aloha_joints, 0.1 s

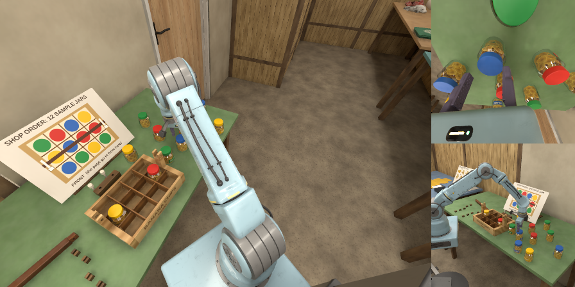R joints 0 50 -10 87 -3 52 9, 640 -64 110, -1 0 -100, 61 79 0, 56. Torso joints 526. Base. Camera 5 140 752, 55 -38 -75, -57 -82 0
[0.006, 0.874, -0.171, 1.517, -0.047, 0.902, 0.162, 0.78, 0.526, 0.000, 0.000, 0.000]

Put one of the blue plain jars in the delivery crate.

[0.002, 0.882, -0.172, 1.522, -0.040, 0.877, 0.172, 0.78, 0.526, 0.000, 0.000, 0.000]
